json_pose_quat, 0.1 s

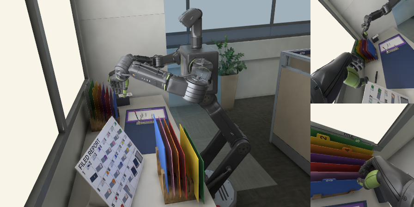R 564 -264 264, 19 14 -97, 91 -38 13, 13, tips 15 33 124, 21 61 125, 4 61 126, -12 61 122, -28 63 109. L 441 274 392, 9 -23 -97, -34 91 -25, 29, tips 15 -25 124, 21 -69 125, 4 -69 125, -12 -70 122, -27 -72 109. Base. Camera 314 1376 775, -2 -92 -38, -100 5 -7
{"right": {"position": [0.564, -0.264, 0.264], "rotation": [0.003, -0.823, -0.555, -0.119], "gripper": 0.013, "thumb": [0.015, 0.033, 0.124], "index": [0.021, 0.061, 0.125], "middle": [0.004, 0.061, 0.126], "ring": [-0.012, 0.061, 0.122], "little": [-0.028, 0.063, 0.109]}, "left": {"position": [0.441, 0.274, 0.392], "rotation": [0.024, -0.175, 0.977, -0.124], "gripper": 0.029, "thumb": [0.015, -0.025, 0.124], "index": [0.021, -0.069, 0.125], "middle": [0.004, -0.069, 0.125], "ring": [-0.012, -0.070, 0.122], "little": [-0.027, -0.072, 0.109]}, "base": [0.000, 0.000, 0.000]}

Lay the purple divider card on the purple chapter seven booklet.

{"right": {"position": [0.593, -0.255, 0.278], "rotation": [-0.056, -0.766, -0.626, -0.134], "ring": [-0.012, 0.062, 0.122]}, "left": {"position": [0.441, 0.273, 0.392], "index": [0.021, -0.068, 0.126], "little": [-0.027, -0.071, 0.109]}}
